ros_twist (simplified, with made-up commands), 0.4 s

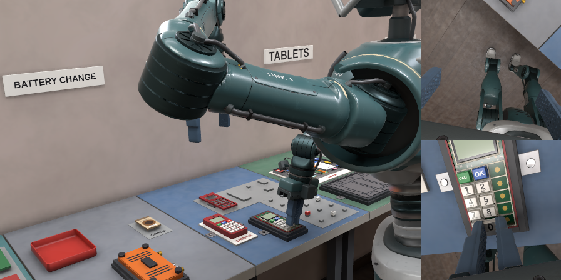R 285 -181 864, 13 11 -99, -43 -89 -16, 13. L 327 202 1211, -1 0 -100, 0 -100 0, 110. Base. Camera -45 920 1401, 45 -86 -26, -89 -45 -4

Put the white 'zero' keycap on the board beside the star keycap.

right_twist: {linear: {x: -0.006, y: -0.002, z: -0.009}, angular: {x: 0.00, y: 0.00, z: 0.00}}
right_gripper: {position: 0.010}
left_twist: {linear: {x: 0.000, y: 0.000, z: 0.000}, angular: {x: 0.00, y: 0.00, z: 0.00}}
left_gripper: {position: 0.110}
cmd_vel: {linear: {x: 0.000, y: 0.000}, angular: {z: 0.000}}
